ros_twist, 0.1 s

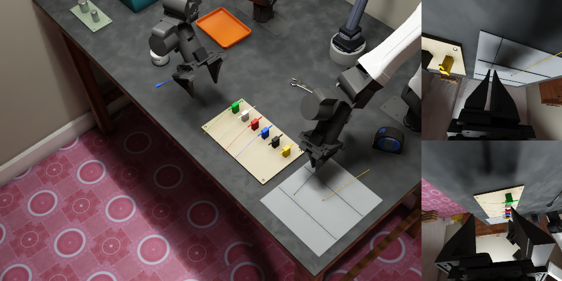R 440 -125 894, 1 58 -82, -100 1 0, 75. L 369 230 834, 56 6 -83, -11 99 0, 8. Camera 947 675 1933, -32 -50 -81, -77 63 -9

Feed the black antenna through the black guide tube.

right_twist: {linear: {x: 0.000, y: 0.000, z: 0.000}, angular: {x: 0.00, y: 0.00, z: 0.00}}
right_gripper: {position: 0.075}
left_twist: {linear: {x: 0.019, y: 0.002, z: -0.026}, angular: {x: 0.01, y: 0.04, z: -0.02}}
left_gripper: {position: 0.008}
